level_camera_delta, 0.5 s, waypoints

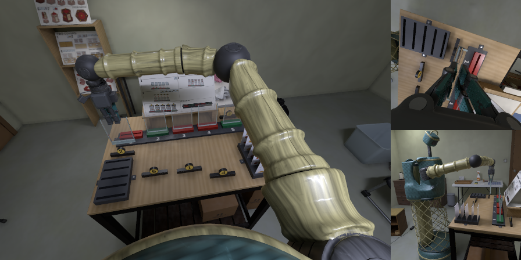R -363 469 554, 1 100 -2, -17 2 99, 7. Base. Head -19 44. Camera 672, 0 69 72, 100 0 0

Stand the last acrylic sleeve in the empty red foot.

R495511597501500500493 B500500500
